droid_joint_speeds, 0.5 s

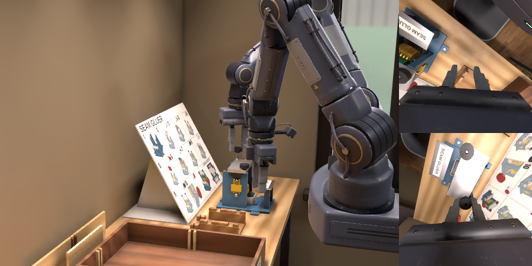R joints 10 27 23 113 -38 53 -83, 412 -177 165, 0 0 -100, 86 50 0, 26. L joints -32 40 7 122 -36 37 -80, 314 8 109, 0 0 -100, -50 87 0, 36. Torso joints 530. Base. Camera 104 1397 552, 26 -94 -21, -96 -27 2

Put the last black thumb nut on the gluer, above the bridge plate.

[0.00, 0.02, -0.01, 0.00, -0.02, -0.02, 0.00, 1.00, 0.00, 0.00, 0.00, 0.00, 0.00, 0.00, 0.00, 0.68, 0.000, 0.000, 0.000, 0.000]
